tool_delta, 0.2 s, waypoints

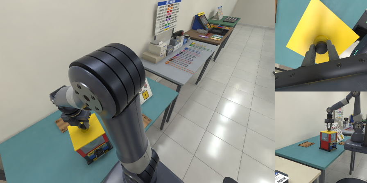R -281 533 292, 0 100 1, 100 0 0, 30. Base. Camera 1560, 0 70 72, 100 0 0

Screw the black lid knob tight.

R498500499500499555492 B500500500
